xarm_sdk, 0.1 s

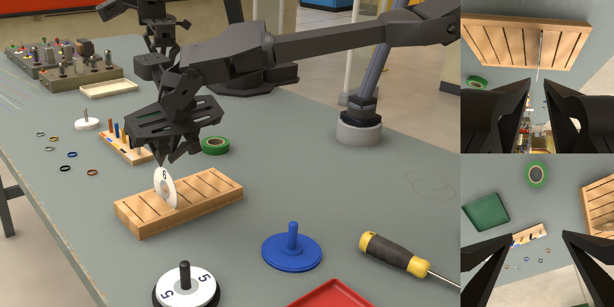R 428 -119 190, 2 0 -100, 17 99 0, 66. L 504 96 108, 7 -50 -87, 99 17 -1, 17. Camera 708 737 444, -40 -80 -44, -89 45 0
right.set_servo_cartesian([428.4, -118.9, 190.0, 179.8, 0.9, 170.2])
right.set_gripper_position(850)
left.set_servo_cartesian([503.7, 96.1, 108.4, -179.1, 30.1, 100.2])
left.set_gripper_position(224)

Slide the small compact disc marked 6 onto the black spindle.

right.set_servo_cartesian([428.3, -118.8, 189.9, 179.9, 0.9, 170.2])
left.set_servo_cartesian([505.8, 94.8, 103.9, -179.6, 30.5, 100.1])
